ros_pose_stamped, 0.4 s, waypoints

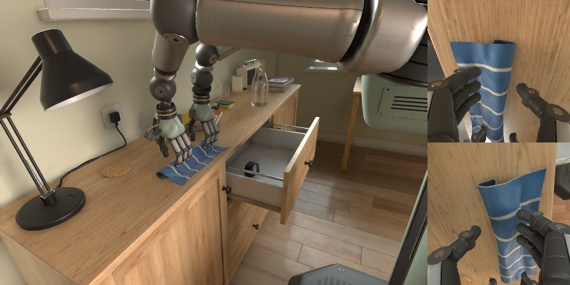R 626 -2 275, 8 6 -99, -99 13 -7, 55, tips 0 -37 145, 23 36 147, 0 36 147, -23 36 147. L 635 148 279, 5 -7 -100, 99 -12 6, 55, tips 0 37 145, 23 -35 146, 0 -36 146, -23 -36 147. Base. Camera 134 703 667, 47 -77 -43, -86 -50 -6
right_pose: {position: {x: 0.6262, y: -0.0022, z: 0.2751}, orientation: {x: -0.658, y: 0.751, z: -0.002, w: 0.050}}
right_gripper: {position: 0.0552}
right_thumb: {thumb_x: 0.0000, thumb_y: -0.0373, thumb_z: 0.1450}
right_index: {index_x: 0.0230, index_y: 0.0358, index_z: 0.1467}
right_middle: {middle_x: 0.0000, middle_y: 0.0357, middle_z: 0.1466}
right_ring: {ring_x: -0.0230, ring_y: 0.0357, ring_z: 0.1466}
left_pose: {position: {x: 0.6347, y: 0.1484, z: 0.2791}, orientation: {x: 0.748, y: 0.663, z: -0.006, w: 0.043}}
left_gripper: {position: 0.0553}
left_thumb: {thumb_x: 0.0000, thumb_y: 0.0372, thumb_z: 0.1452}
left_index: {index_x: 0.0230, index_y: -0.0355, index_z: 0.1464}
left_middle: {middle_x: 0.0000, middle_y: -0.0359, middle_z: 0.1464}
left_ring: {ring_x: -0.0230, ring_y: -0.0358, ring_z: 0.1467}
base: {forward: 0.0000, left: 0.0000, turn_left: 0.000}

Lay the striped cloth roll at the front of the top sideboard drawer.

right_pose: {position: {x: 0.6264, y: -0.0027, z: 0.2480}, orientation: {x: -0.657, y: 0.752, z: -0.003, w: 0.052}}
right_gripper: {position: 0.0565}
right_thumb: {thumb_x: 0.0000, thumb_y: -0.0379, thumb_z: 0.1451}
right_index: {index_x: 0.0230, index_y: 0.0360, index_z: 0.1469}
right_middle: {middle_x: 0.0000, middle_y: 0.0359, middle_z: 0.1468}
right_ring: {ring_x: -0.0230, ring_y: 0.0365, ring_z: 0.1468}
left_pose: {position: {x: 0.6372, y: 0.1477, z: 0.2452}, orientation: {x: 0.749, y: 0.661, z: -0.005, w: 0.045}}
left_gripper: {position: 0.0558}
left_thumb: {thumb_x: 0.0000, thumb_y: 0.0376, thumb_z: 0.1452}
left_index: {index_x: 0.0230, index_y: -0.0364, index_z: 0.1464}
left_middle: {middle_x: 0.0000, middle_y: -0.0362, middle_z: 0.1464}
left_ring: {ring_x: -0.0230, ring_y: -0.0353, ring_z: 0.1467}
base: {forward: 0.0002, left: 0.0005, turn_left: 0.000}
